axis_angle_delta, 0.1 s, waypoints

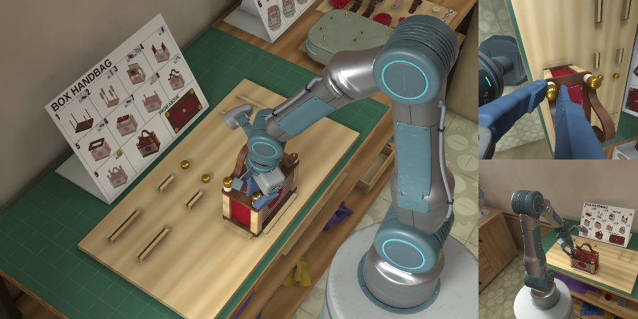R 383 73 165, 19 -6 -98, 94 -26 20, 20. Camera -260 774 1404, 45 -46 -76, -71 -70 0

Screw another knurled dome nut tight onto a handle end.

position: -0.1 -0.4 -0.1; rotation: 0.01 -0.01 -1.00 27.5; gripper: 0.0
